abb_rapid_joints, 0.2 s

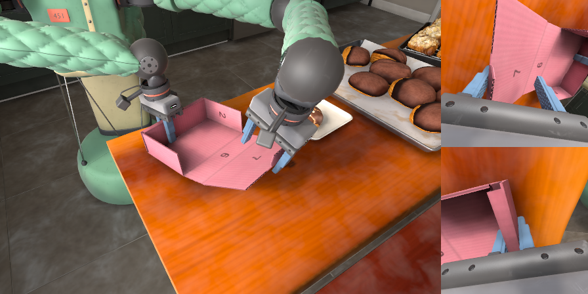R joints 102 2 -104 99 -88 71 -30, 644 280 765, 13 9 -99, -80 -58 -16, 14. L joints 89 54 -78 77 102 -108 -28, 848 467 869, -24 -18 -95, -78 -56 30, 75. Torso joints 444. Base. Camera 1241 319 1270, -72 12 -68, 17 98 -1
T_ROB_R: MoveAbsJ [102.3,2.4,-103.8,98.8,-88.4,70.5,-29.9], vmax, fine, tool0;
T_ROB_R: g_MoveTo 13.8;
T_ROB_L: MoveAbsJ [88.8,53.6,-78.3,77.0,102.0,-108.2,-27.5], vmax, fine, tool0;
T_ROB_L: g_MoveTo 75.2;
Set_torso [443.6];
Set_base [0.0,0.0,0.0];

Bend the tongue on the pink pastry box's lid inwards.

T_ROB_R: MoveAbsJ [102.1,1.7,-103.8,97.3,-86.9,71.7,-30.7], vmax, fine, tool0;
T_ROB_R: g_MoveTo 6.4;
T_ROB_L: MoveAbsJ [90.2,55.1,-77.3,82.5,101.1,-108.7,-24.1], vmax, fine, tool0;
T_ROB_L: g_MoveTo 60.2;
